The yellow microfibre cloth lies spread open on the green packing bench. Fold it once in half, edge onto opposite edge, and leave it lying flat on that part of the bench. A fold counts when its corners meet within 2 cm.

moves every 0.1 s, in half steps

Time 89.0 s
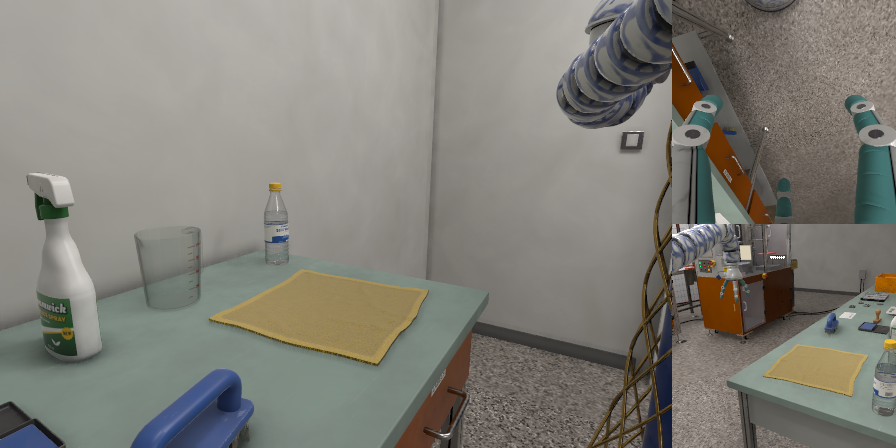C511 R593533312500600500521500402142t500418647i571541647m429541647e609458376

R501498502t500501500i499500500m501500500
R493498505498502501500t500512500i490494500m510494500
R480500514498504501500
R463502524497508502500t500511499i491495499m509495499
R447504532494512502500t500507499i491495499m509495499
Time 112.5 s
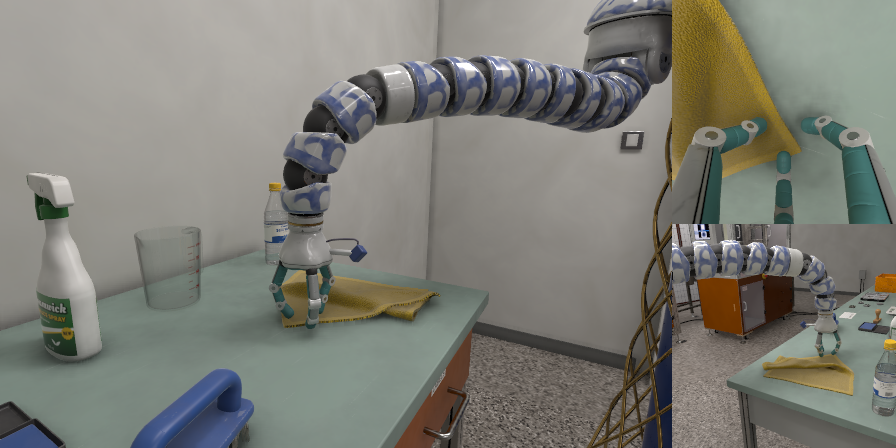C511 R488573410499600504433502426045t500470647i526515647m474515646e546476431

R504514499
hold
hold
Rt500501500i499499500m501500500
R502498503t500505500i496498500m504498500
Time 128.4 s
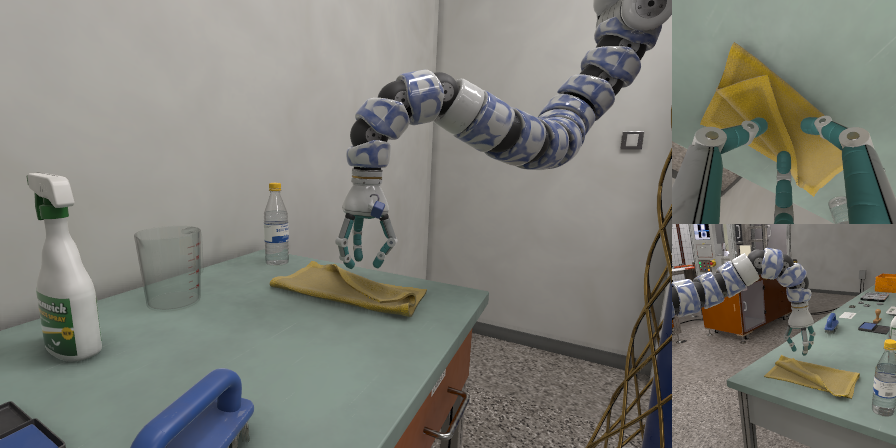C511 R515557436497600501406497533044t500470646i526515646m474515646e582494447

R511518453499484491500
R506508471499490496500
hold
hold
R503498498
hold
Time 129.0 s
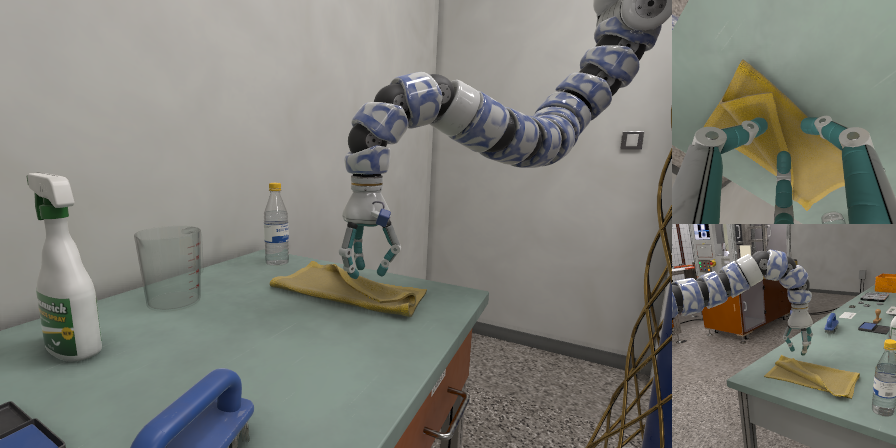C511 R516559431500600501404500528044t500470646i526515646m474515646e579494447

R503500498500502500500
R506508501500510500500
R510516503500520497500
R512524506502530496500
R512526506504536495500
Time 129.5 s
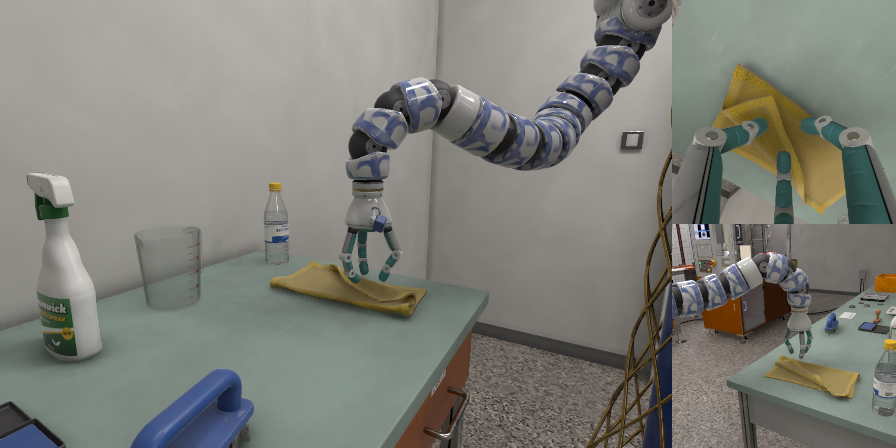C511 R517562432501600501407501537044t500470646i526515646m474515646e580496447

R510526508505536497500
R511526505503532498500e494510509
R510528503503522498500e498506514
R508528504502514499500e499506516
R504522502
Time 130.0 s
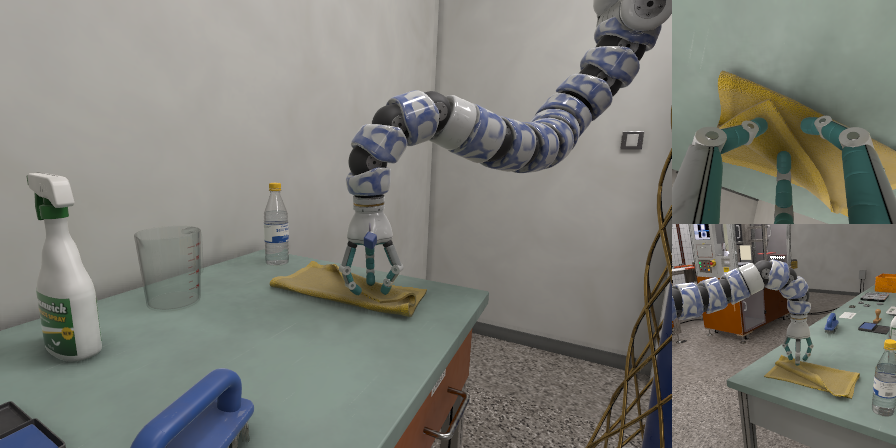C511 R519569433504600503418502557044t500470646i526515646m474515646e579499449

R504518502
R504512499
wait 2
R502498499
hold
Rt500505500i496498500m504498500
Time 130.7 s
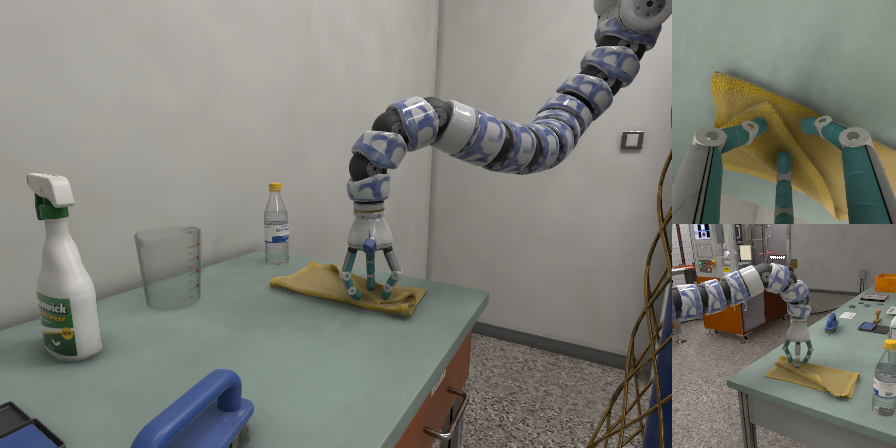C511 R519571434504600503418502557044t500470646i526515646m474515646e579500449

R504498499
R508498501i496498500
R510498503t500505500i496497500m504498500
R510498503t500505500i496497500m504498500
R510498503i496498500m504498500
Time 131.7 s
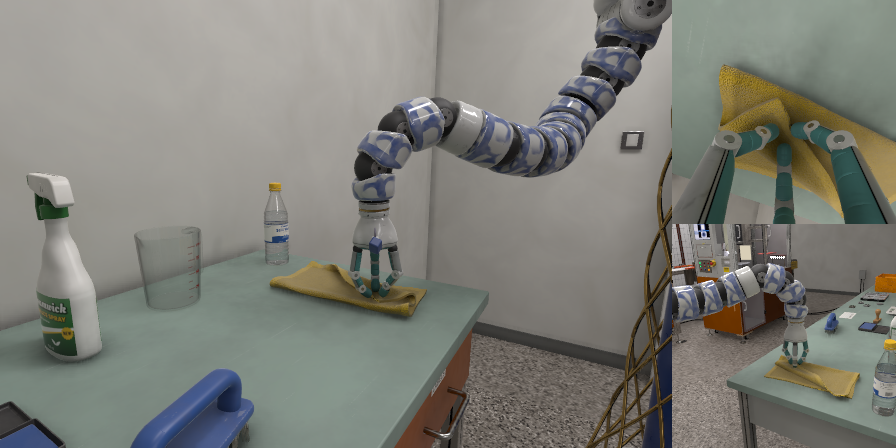C511 R521571435504600503418502557017t500486647i515509647m485509647e583501448

Rt500505500i496497500m504497500
Rt500505500i495498500m504498500
Rt500505500i495498500m504498500
Rt500505500i495498500m504498500
Rt500505500i495497500m504497500
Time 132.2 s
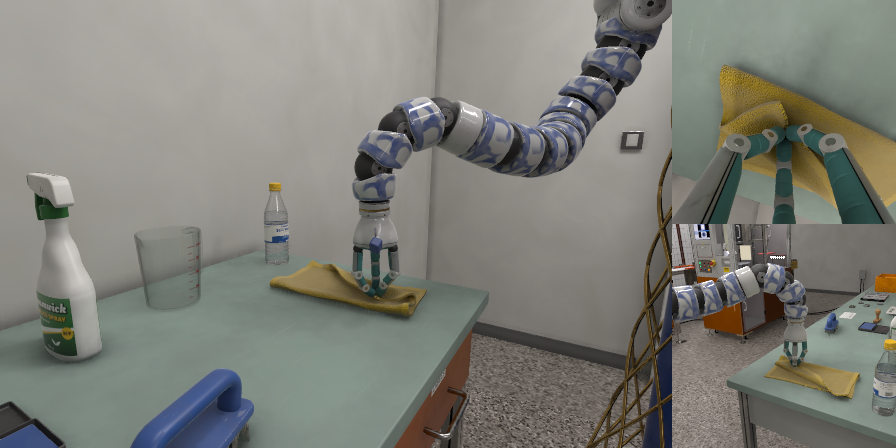C511 R522571435504600503418502557003t500493647i509505647m490506647e583501447

Rt500505500i495497500m504497500
Rt500505500i495496500m505497500
Rt500506500i494496499m505497500
Rt500505499i493495498m506497499
Rm508496498
Rt500508496i491494495m509495495
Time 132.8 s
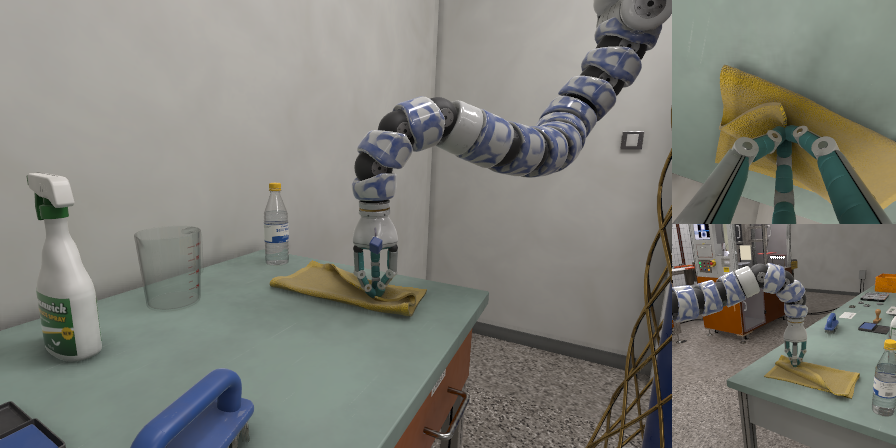C511 R522571435504600503418502557000t500495649i506504649m493505649e583501447

Rt500513493i485490490m515491490
R504500499t500518490i479487485m521488485
R514500510t500518489i479486484m521487485
R526498523i479486485
R540498536500500503500
R546496544499500506500
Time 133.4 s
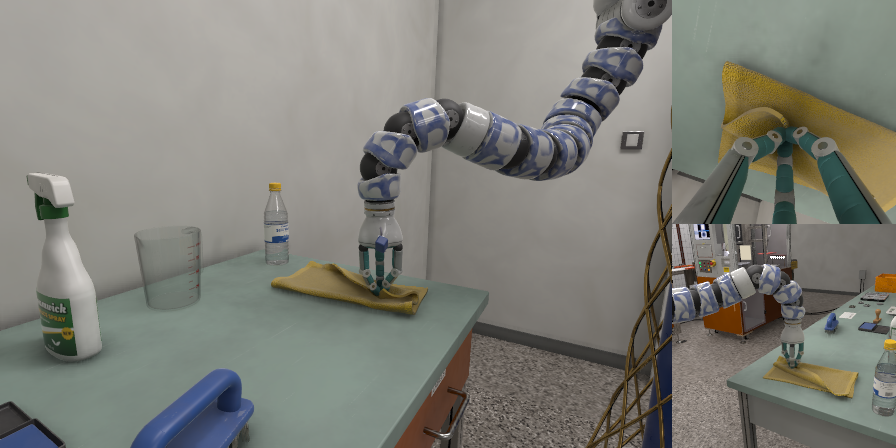C511 R525571438504600502418502557000t500496648i505505649m494505648e588503445

R549498549497500507500
R553498551499500508500
R551494552499500508500
R553492551499500508500
R547480550500500510500
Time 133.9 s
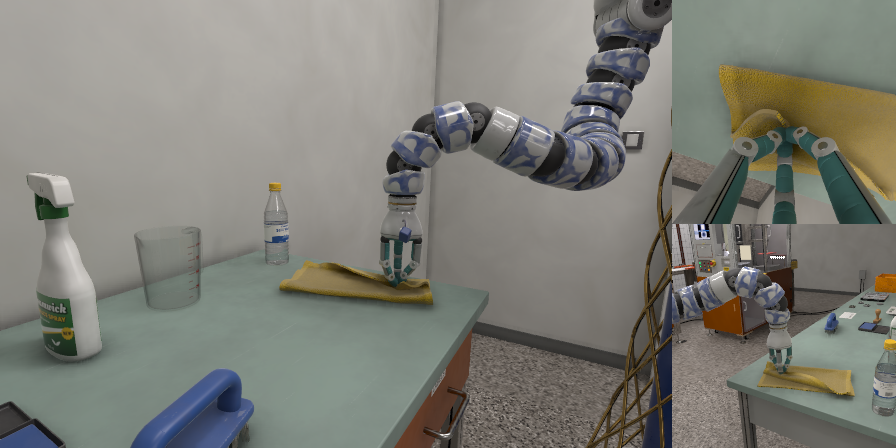C511 R536571449498600499418499557000t500496648i505505649m494505648e602506440

R544470545500500510500
R536458538501500509500
R529448531500500507500
R519450521
R514458512500500503500
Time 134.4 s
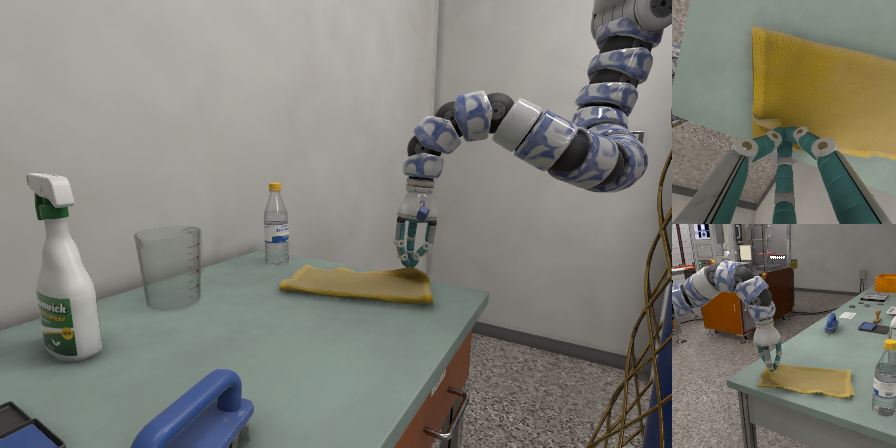C511 R543562458491600497418494557000t500496648i505505649m494505648e610503438

R509474506
hold
hold
hold
Rt500500498i498497497m503497498
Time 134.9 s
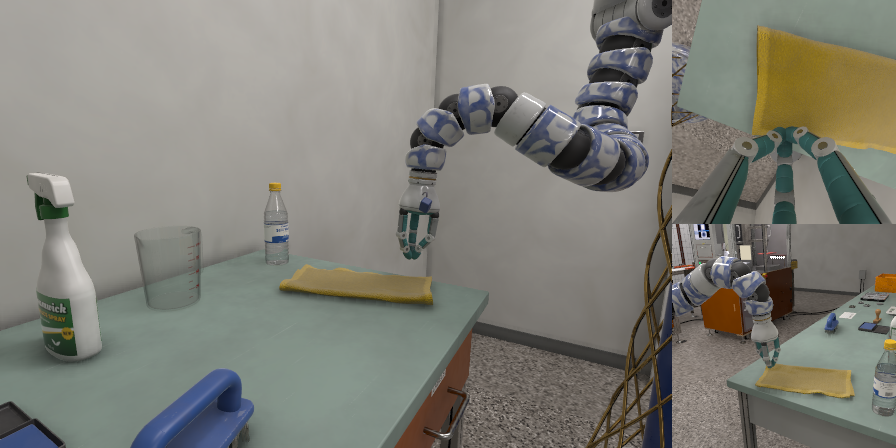C511 R544559459491600497418494557000t500496648i505505649m494505648e610502437

hold
Rt500500498m502498498
Rt500503498i496497497m505498497
Rt500505497i494496496m507497496
Rt500506497i493496496m508496496
R502498499501496502500t500505497m507497496
R506498501502480506500t500497499i501500498m500501498
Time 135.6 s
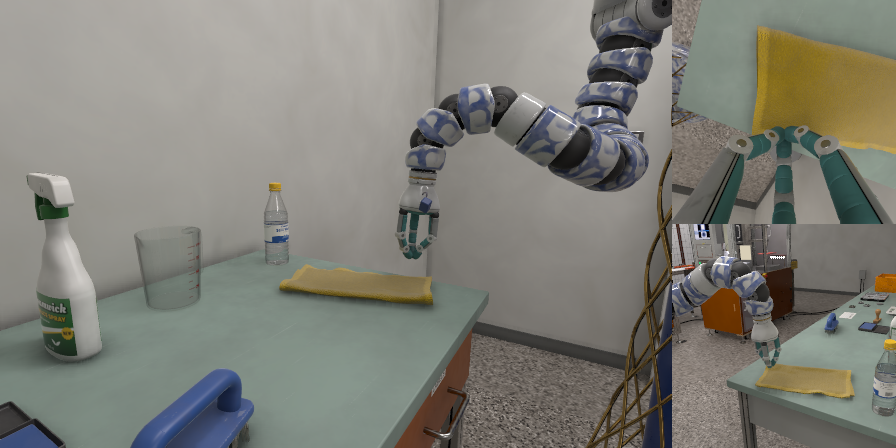C511 R544559459491600497418494557000t500494647i506504648m493504648e610502437

R509498506504460512500t500486499i513507499m488508499
R513500508504440517500t500477499i520511499m481512499
R514500510508428519500t500479500m482511500e541508496
R514500510511422522500m488506500e545504495
R513498508513422522500t500496500m495502500e549500493
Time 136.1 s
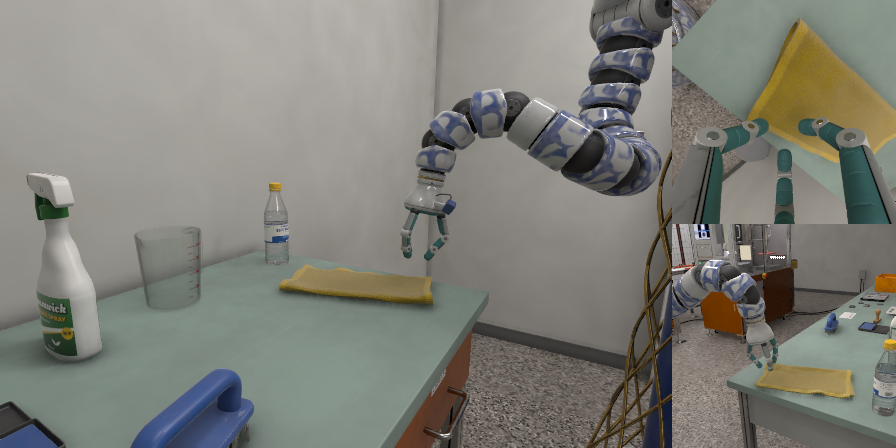C511 R546559461480598495403482517042t500470646i525514647m476515647e618504437

R510498508516422526500e546512499
R513500508517424525500
R513502508520424525500e545526508
R513500508523424525500e545518505
R511498509523428525500e542518507
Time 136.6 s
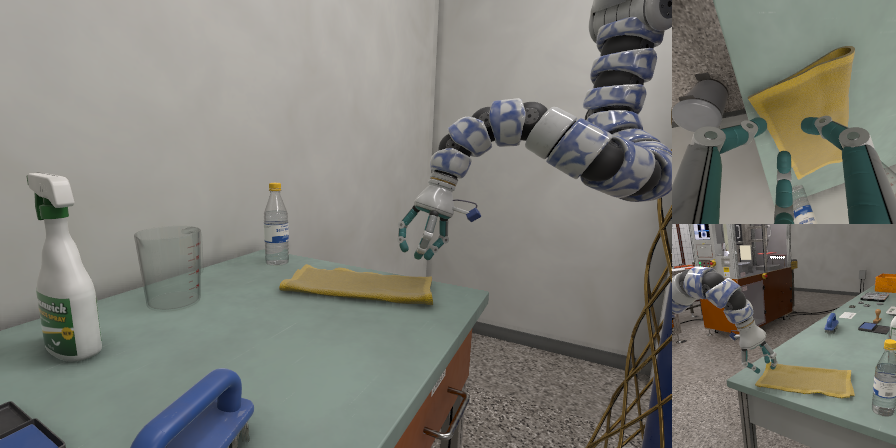C511 R548559463466594491416466457045t500469646i526515647m474515647e628508438

R513498508523436523500e540524511
R510500508519452516500e530516508
R509500506514468512500e521482492
R507500503509480509500e513446476
R506500501505488504500
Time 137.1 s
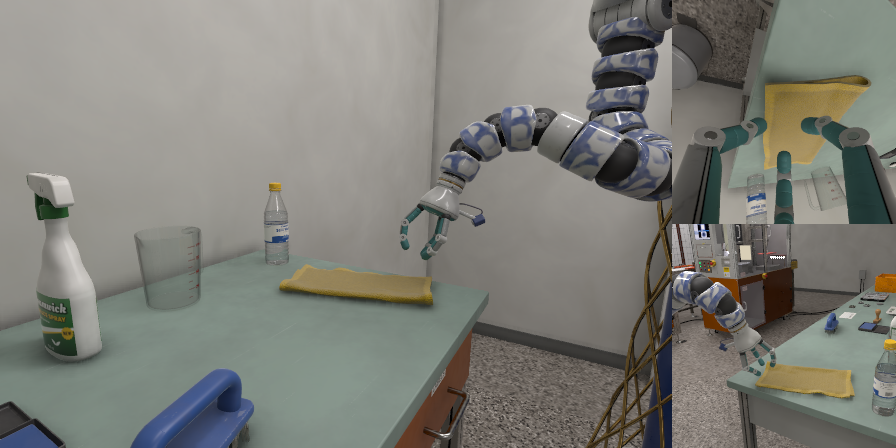C511 R549559464458590489442464427045t500469646i526515647m474515647e634507437

Re502470489
hold
hold
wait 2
R502498499
R489498495502498499500
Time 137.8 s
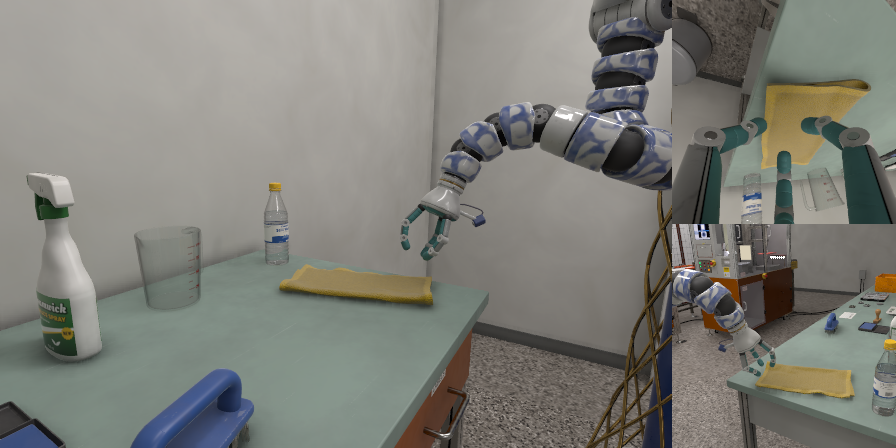C511 R549559464458590489444465425045t500469646i526515647m474515647e634503436

R468500489506492491500e455518509
R444502483510486483500
R429504479514480475500
R423504478515474472500
R425504480514472471500
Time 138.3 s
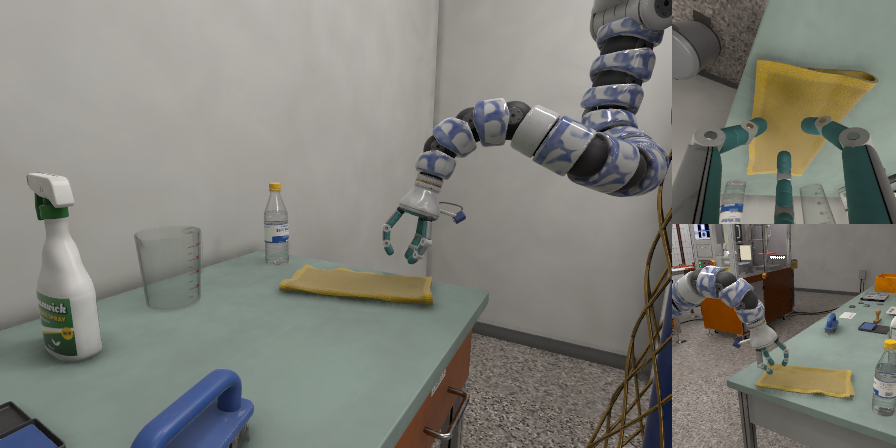C511 R538560461471595493449478417045t500469646i526515647m474515647e617506439

R429506482514472471500
R431504482512472472500
R436510482510474473500
R437518483505474477500
R442532484505474479500
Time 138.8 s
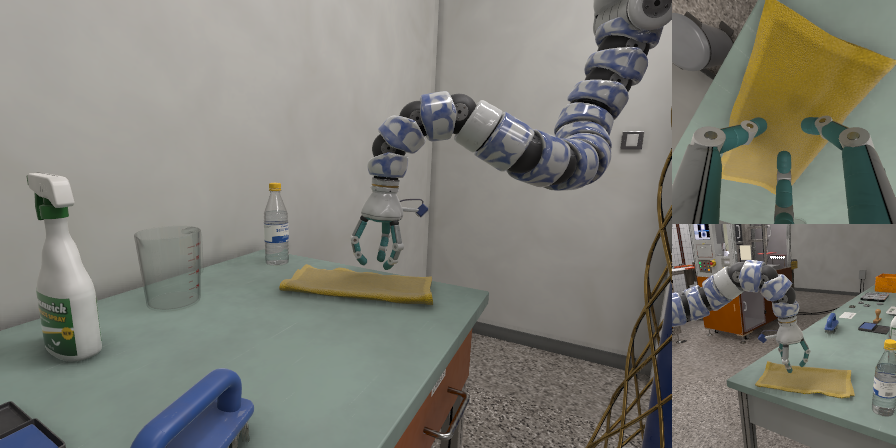C511 R523563457494600499464497407045t500469646i526515647m474515647e592504448

R457542491502478486500
R475546493500482493500
R489538495e488510525
R497526495e498506514
R500514497e501502504
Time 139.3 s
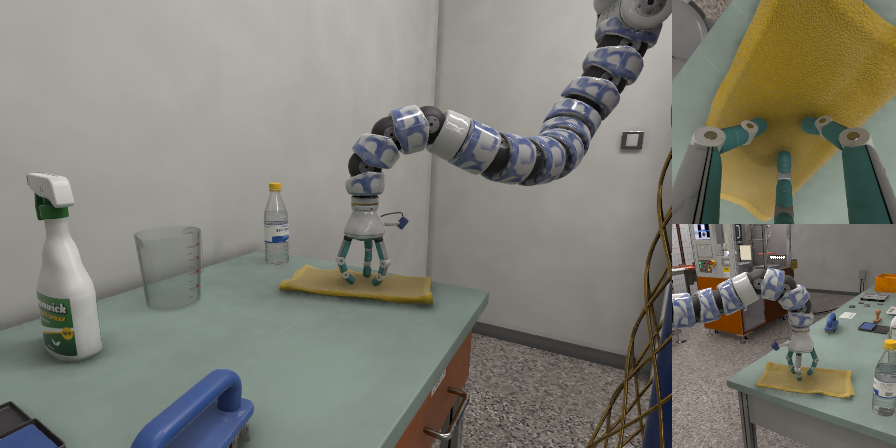C511 R517572456501600500475500403045t500469646i526515647m474515647e582506456

R499508496e503502500
R495500489500500503500
R488498476
R486500466
R484498463
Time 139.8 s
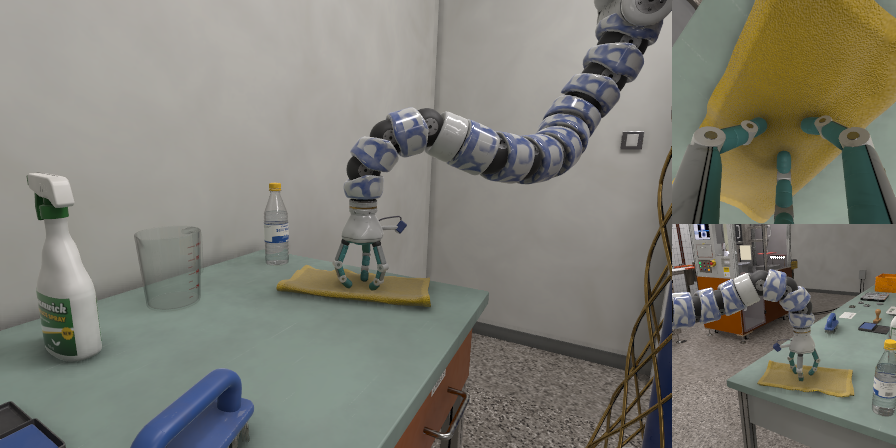C511 R515574452500600500475500403044t500469646i526515646m474515646e581505456

R484498463
R485494469
R488468484
R488440501
R471428532
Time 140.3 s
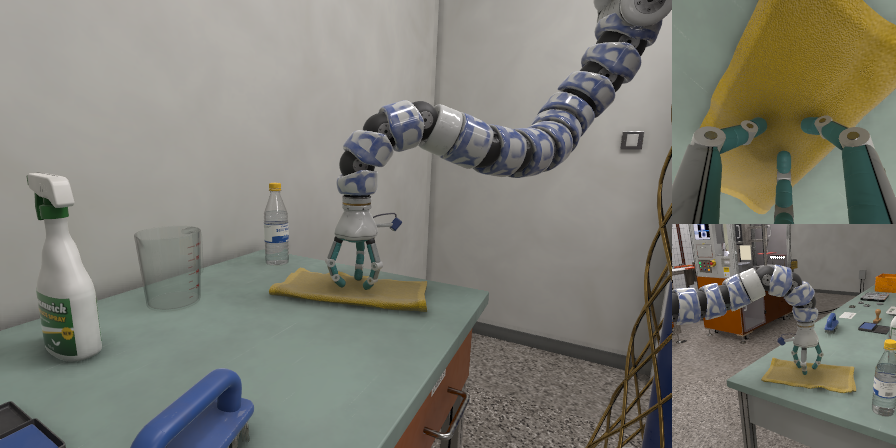C511 R512571447500600500475500403044t500469646i526515646m474515646e577501456

R451436562
R430458588
R421478597
R424492597
R427490591e424462615
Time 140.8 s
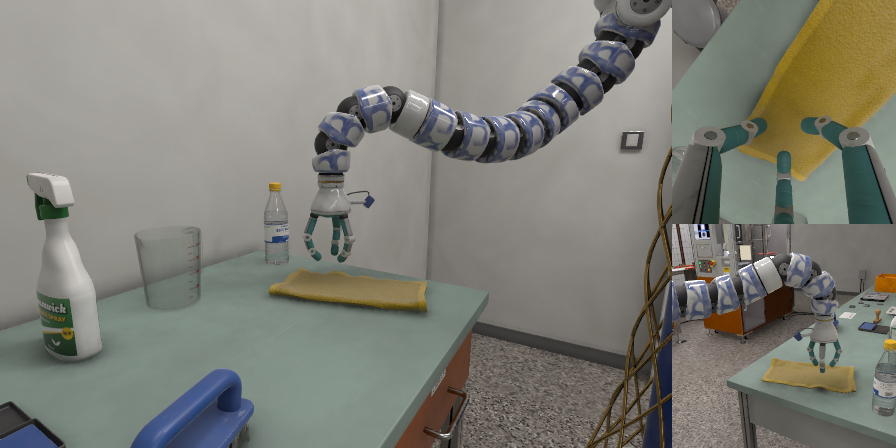C511 R497561465500600500475500403044t500469646i526515646m474515646e563493473

R444494574e439460601
R459492556e451456586
R477494531e470466555
Re485484528
hold
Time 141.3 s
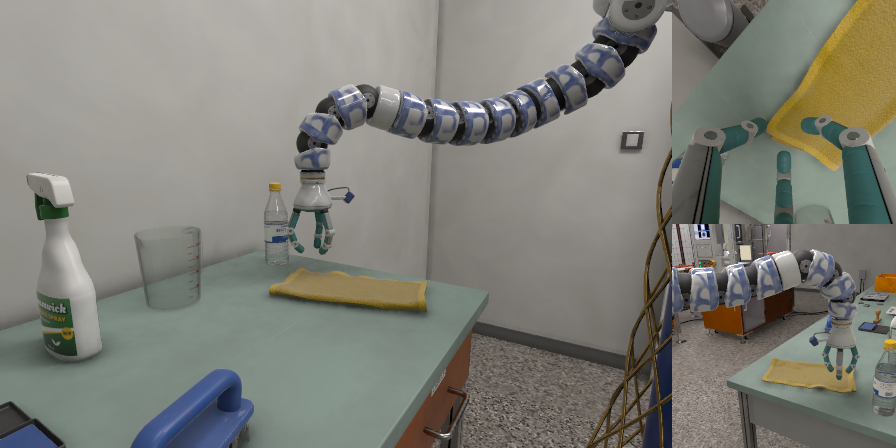C511 R488560476500600500475500403044t500469646i526515646m474515646e553485489

hold
R502498499
hold
hold
R504512502498500501500e497496520
R506528505494500502500e499498537
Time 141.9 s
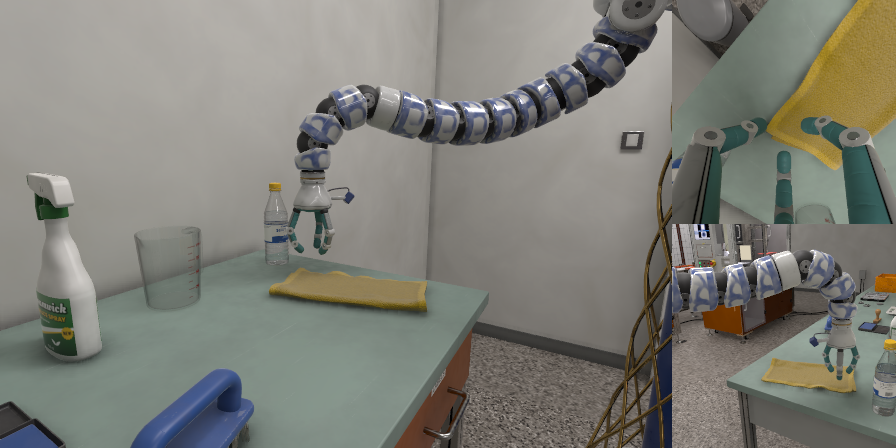C511 R488561477500600499475499403044t500469646i526515646m474515646e553485490

R509542509490500502500
R507544507490500502500
R506542505492500503500
R504536502
R506528501
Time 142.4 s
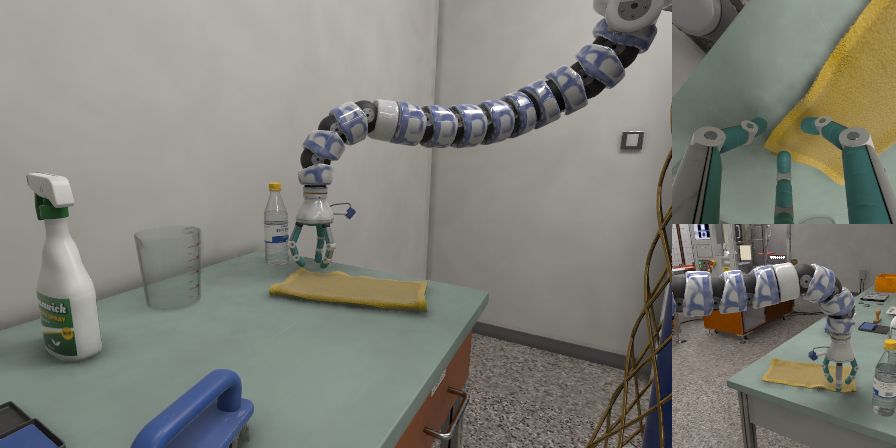C511 R489570478498600494475493403044t500469646i526515646m474515646e555489496

R504520499
R504510499
hold
hold
hold
R504498495t500504500i496498500m504498500
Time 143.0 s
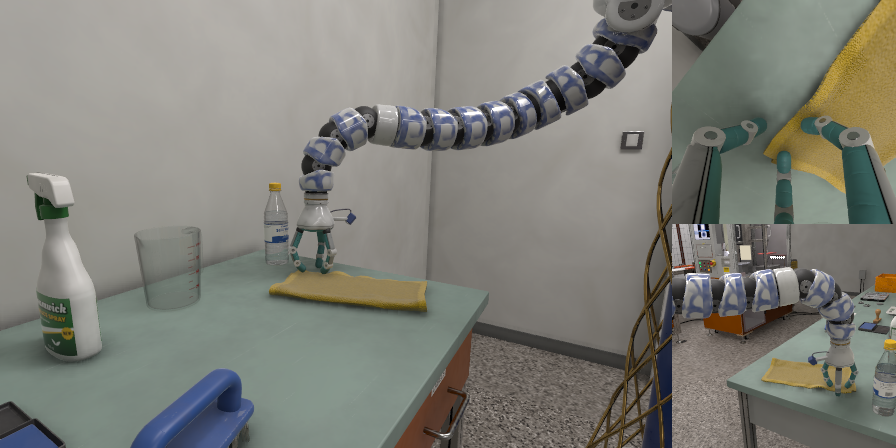C511 R489573478498600493475493403044t500469646i526515646m474515646e555491496

R504498492
R505498489t500504500i496498500m504498500
R506498488t500504500i496498500m504498500
R506498488t500504500i496498500m504498500
R506498488t500504500i496498500m504497500
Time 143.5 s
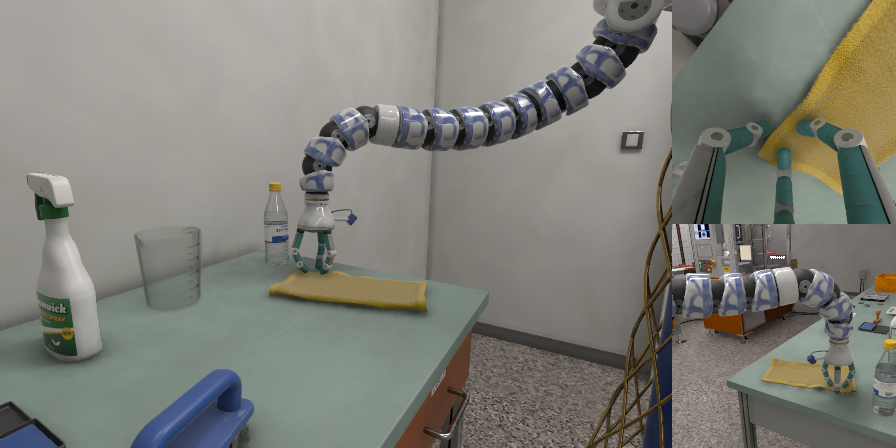C511 R489573476498600493476493403032t500476646i521512647m479512647e555491495

R506498491t500504500i496497500m504497500
R506498491t500504500i496497500m504497500
R505498494t500504500i496497500m504498500
Rt500504500i496498500m505498500
Rt500504500i496498500m505498500
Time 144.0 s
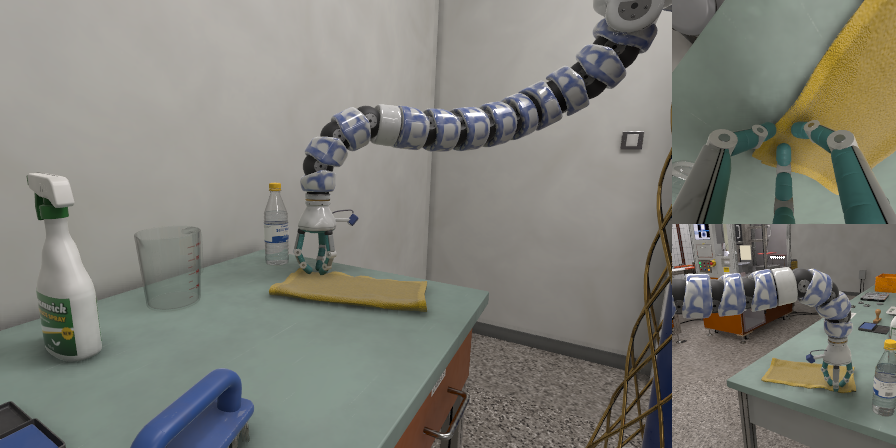C511 R490573475498600493475493403019t500482646i516509647m485509647e556491494

Rt500504500i496498500m505497500
Rt500504501i496498500m505497500
Rt500504501i495498500m505497500
Rt500504500i495497500m505497500
Rt500506500i495497500m505497500
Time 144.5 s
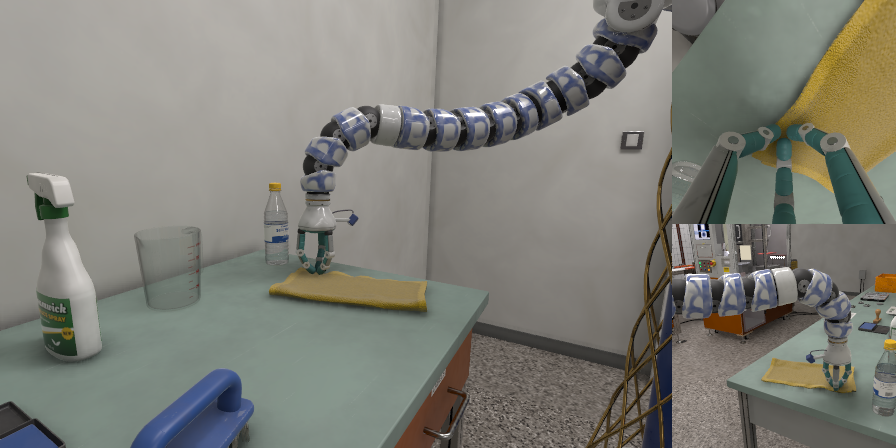C511 R490573475498600493475493403006t500488647i510506647m492505647e556491494

Rt500506500i495497500m505497500
R502498499498500501500t500490500i510506500m489506500
R501494502t500482500i518511499m480511499
R499492506496500501500t500482499i518510499m481511499
R497490510494500502500t500487500
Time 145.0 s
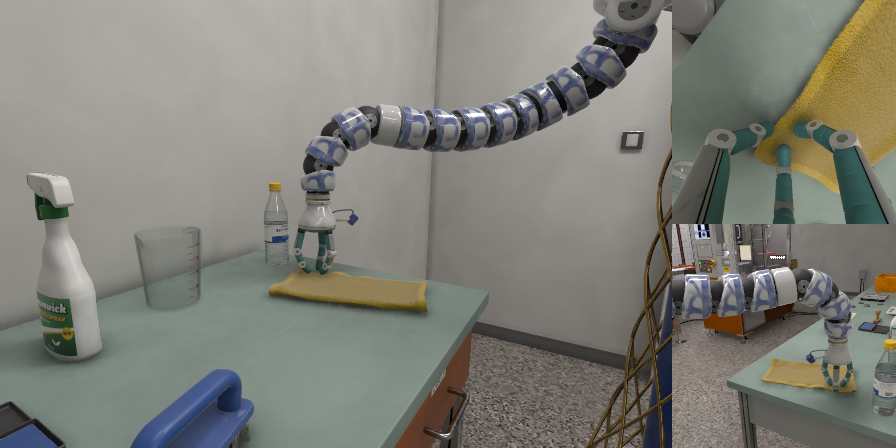C511 R490572475498600492475492403032t500476647i521512646m480512647e556491495

R495492513492500503500
R495494513492500503500t500497500
R494496512491500501500
R495500511
R497502507496500501500
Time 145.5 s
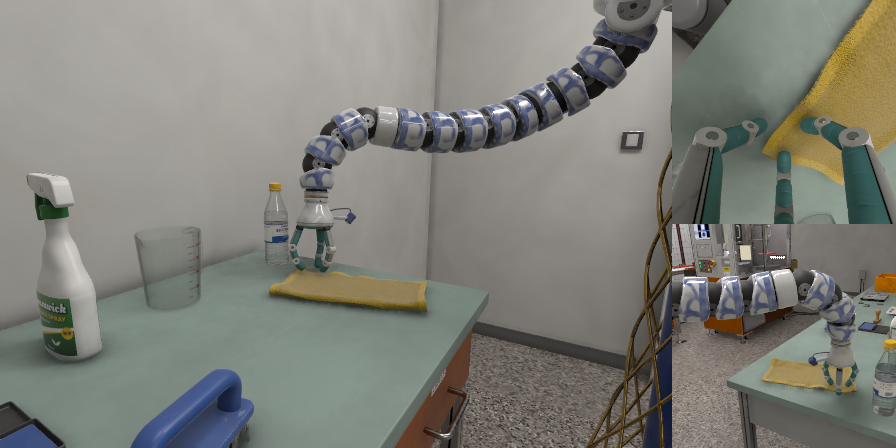C511 R488572478497599486475486404044t500470647i526515646m474515647e555492499

R500506500
R500506497
R502506496
R503504498
hold
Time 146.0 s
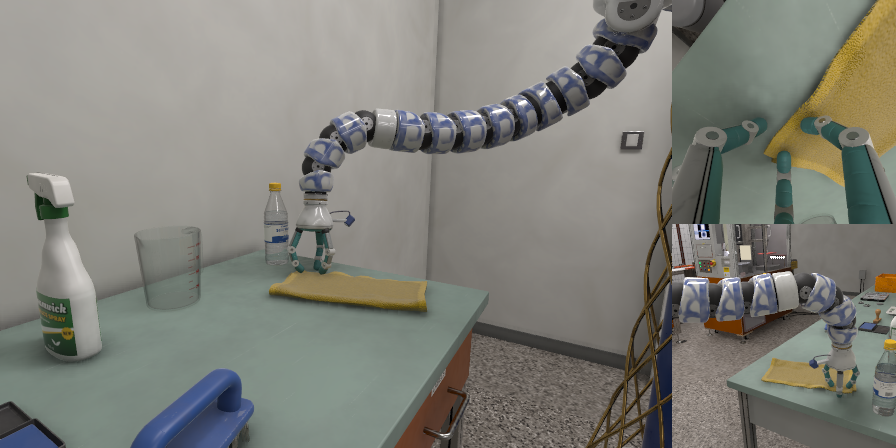C511 R488574478497599485476485404044t500470647i526515646m474515647e555493500

hold
R502498499
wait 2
R504498495t500506500i496498500m505497500
R504500492
R506500491i496498500
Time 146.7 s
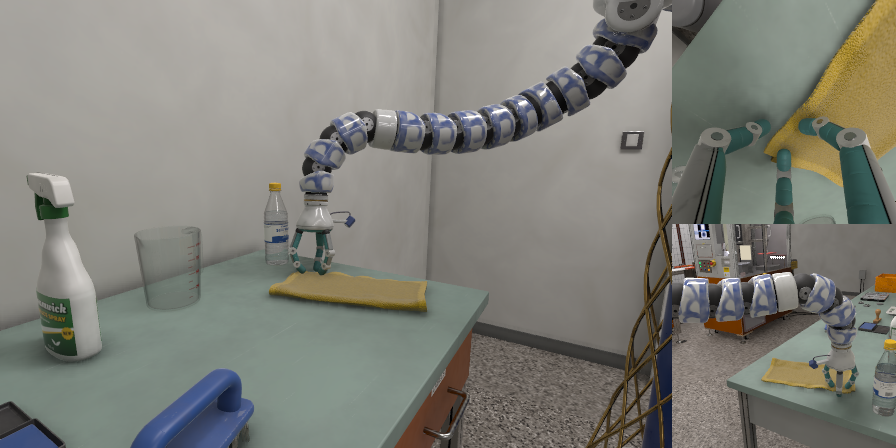C511 R488574478496599485476485404036t500475647i523513647m477513647e555493500

R505498489t500506500i496498500m505497500
R505498489t500505500i496498500m505497500
R503498490t500505500i496498500m505497500
R503500490t500505500i496498500m505497500
R504498492t500505500i496498500m505497500
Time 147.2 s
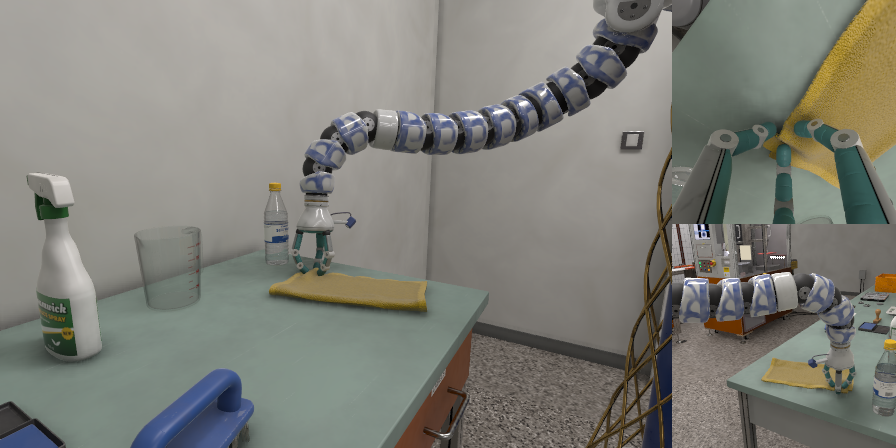C511 R488574476496599485475485404022t500482647i518510647m484509647e556493498

R504498492t500505500i496498500m505497500
Rt500506500i496498500m505497500
Rt500505500i496498500m505497500
Rt500506500i495498500m506497500
Rt500506500i495497500m506497500
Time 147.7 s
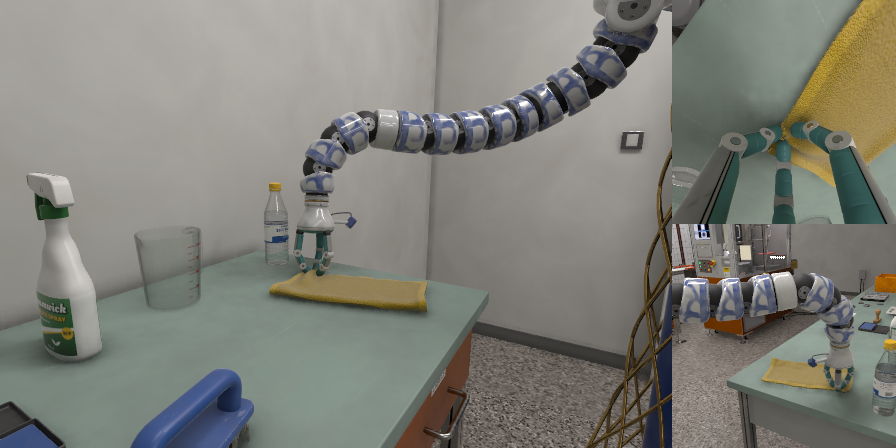C511 R489574475496599485476485404011t500490647i515508648m489506648e556493498

Rt500506500i494497500m507497499
Rt500507499i493496498m503499498
Rt500508499i492496498
R503486493t500504498i494497497m506496497
R503462483t500508495i488493494m513492494
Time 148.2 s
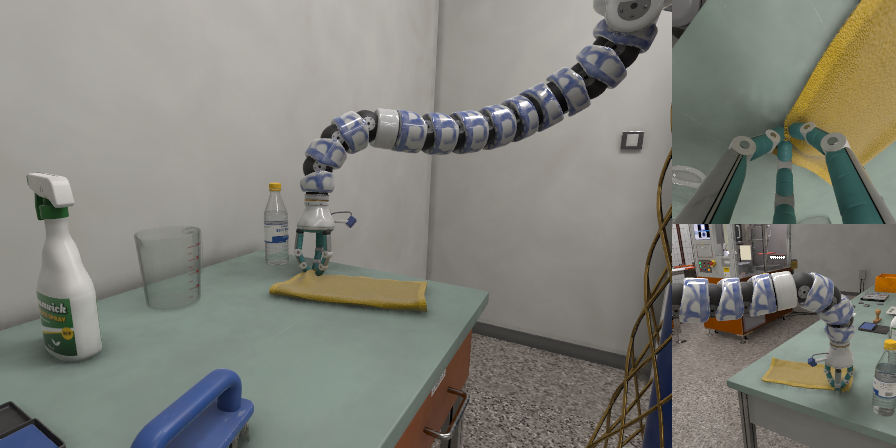C511 R489573475496599485476485404006t500494648i513508649m490507648e556493498

R503440469503500500500t500513492i482489489m519488489
R503426456504500499500t500516491i479488487m521487487
R503426442506500498500
R502432433
R503442427504500499500
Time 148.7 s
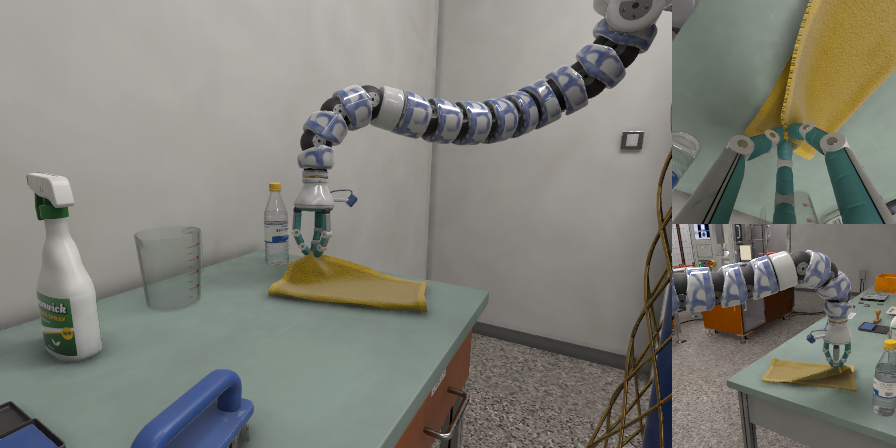C511 R488558464497599488475488404004t500494648i512507648m492506648e555485490

R504452429504500499500
R502462437e479458471
R503470452e479452491
R502482472e483460504
R504490488500500500500e489478505
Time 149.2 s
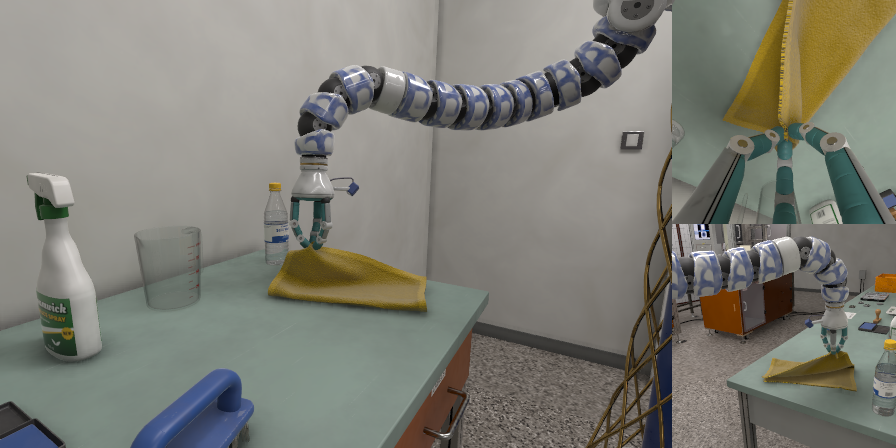C511 R489552453497599490476490404004t500494648i512507648m492506648e553476484

hold
hold
hold
R502498499
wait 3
R503508518497500500500
R502518538494500502500
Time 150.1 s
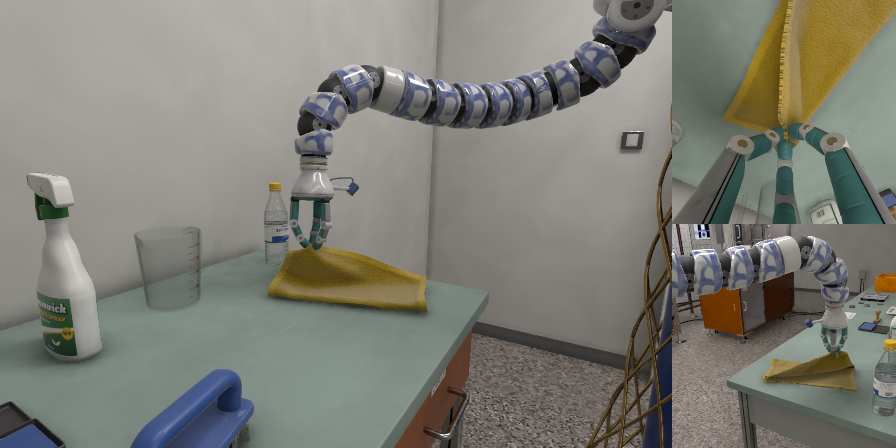C511 R489552453497599490476489404004t500494648i512507648m492506648e552475485

R499534557488500504500
R497542561483500504500
R495552559483500504500
R497560551483500504500
R495560538
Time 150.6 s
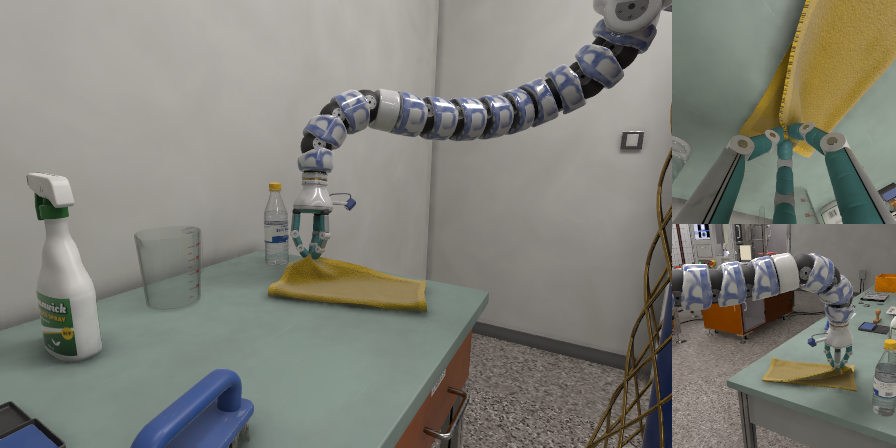C511 R487562466495598479476478405004t500494647i512507648m492506648e555485498

R492552530492500503500
R494540519
R496528512
hold
R500504503
